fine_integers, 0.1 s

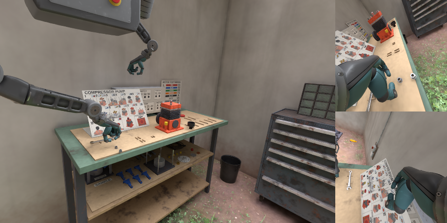R 295 -379 382, 0 0 -100, 65 76 0, 7, tips 17 31 106, 18 62 107, 7 44 74, -10 40 66. L 94 -126 48, 0 -1 -100, -31 95 0, 10, tips 17 -29 107, 18 -65 108, 6 -44 74, -10 -40 66. Base. Camera -677 209 425, 71 -66 -24, -67 -74 6
29474,-37915,38186,-10823,-29449,-55,663,1732,3133,10592,1825,6218,10729,656,4373,7391,-985,4038,6565,9364,-12573,4832,4921,-30985,83,1034,1705,-2910,10653,1764,-6531,10773,625,-4356,7408,-993,-4026,6601,0,0,0

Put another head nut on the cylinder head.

29506,-37895,38189,-10824,-29449,-75,613,1743,3137,10591,1825,6168,10721,655,4366,7328,-987,4037,6575,9039,-12952,4232,4923,-30996,91,1074,1714,-2846,10651,1768,-6497,10819,624,-4358,7420,-992,-4026,6611,-2,-10,0
